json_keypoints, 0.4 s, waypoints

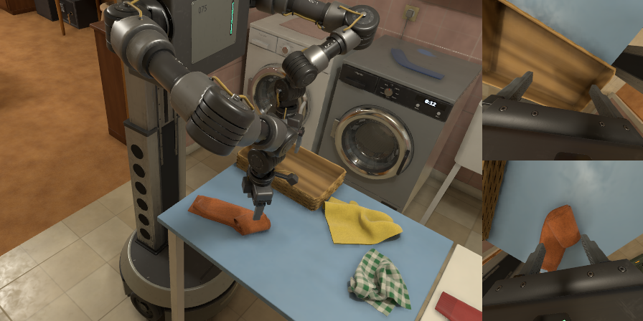R 411 -162 99, -11 10 -99, 69 -70 -15, 70. L 340 107 133, 0 0 -100, -99 -17 0, 110. Base. Camera 769 -894 903, -39 68 -62, 83 55 9
{"right": {"points": [424.8, -173.4, 217.6, 380.0, -130.4, 105.5, 442.1, -193.5, 92.3]}, "left": {"points": [340.2, 107.7, 253.2, 276.2, 96.3, 133.2, 404.3, 118.4, 133.2]}, "base": [0.0, 0.0, 0.000]}

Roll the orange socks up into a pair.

{"right": {"points": [499.5, -247.5, 160.4, 420.3, -168.7, 97.8, 468.4, -217.2, 39.9]}, "left": {"points": [340.0, 109.7, 253.1, 276.0, 98.1, 133.1, 404.1, 120.3, 133.1]}, "base": [-0.1, 0.0, 0.000]}
